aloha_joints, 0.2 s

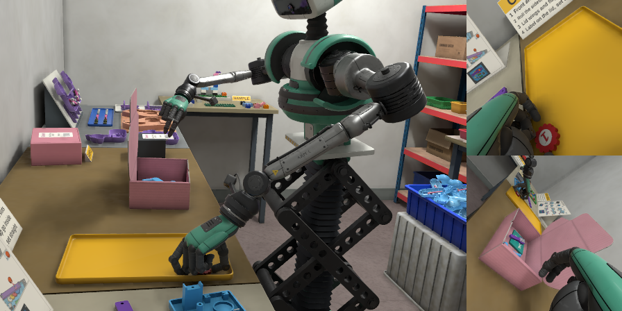R joints 11 78 -19 118 119 -38 -78, 447 -208 140, 39 26 -89, 15 93 34, 50, tips 15 14 124, 24 79 125, 7 80 126, -10 40 66, -21 39 59. L joints 71 94 -100 99 61 -21 37, 420 520 1, -1 -1 -100, -98 -18 1, 29, tips 16 -16 107, 16 -78 107, 6 -43 74, -10 -40 66, -21 -40 59. Torso joints 256. Base. Camera 546 1434 495, -18 -95 -25, -98 17 6
[1.237, 1.643, -1.742, 1.721, 1.065, -0.371, 0.640, 0.31, 0.016, -0.016, 0.107, 0.016, -0.078, 0.107, 0.006, -0.043, 0.074, -0.010, -0.040, 0.066, -0.021, -0.040, 0.059, 0.201, 1.359, -0.332, 2.059, 2.078, -0.655, -1.365, 0.52, 0.015, 0.014, 0.124, 0.024, 0.079, 0.125, 0.007, 0.080, 0.126, -0.010, 0.040, 0.066, -0.021, 0.039, 0.059, 0.256, 0.000, 0.000, 0.000]

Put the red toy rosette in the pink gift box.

[1.234, 1.625, -1.741, 1.699, 1.071, -0.366, 0.636, 0.31, 0.016, -0.016, 0.107, 0.016, -0.079, 0.107, 0.006, -0.043, 0.074, -0.010, -0.040, 0.066, -0.021, -0.040, 0.059, 0.203, 1.358, -0.334, 2.058, 2.076, -0.656, -1.363, 0.52, 0.015, 0.014, 0.124, 0.024, 0.080, 0.125, 0.007, 0.080, 0.126, -0.010, 0.040, 0.067, -0.021, 0.039, 0.059, 0.256, 0.000, 0.000, 0.000]
